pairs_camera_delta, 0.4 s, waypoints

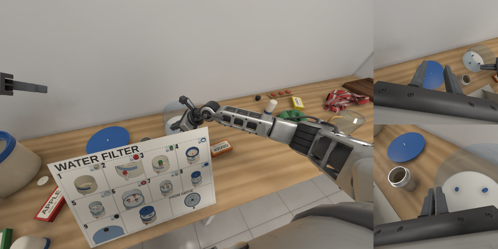R -60 10 636, -69 28 67, 34 -68 64, 5. L -426 -103 389, 17 -9 98, 97 17 -15, 36. Base. Camera 576, 0 -69 -73

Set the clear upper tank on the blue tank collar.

R: position x=+6 y=-8 z=-6 rotation rx=+0.0 ry=+0.2 rz=+0.0 grip=-5 | L: position x=+1 y=+0 z=-1 rotation rx=+0.0 ry=-0.1 rz=-0.2 | base forward=+0 left=+0 turn_left=+0.0
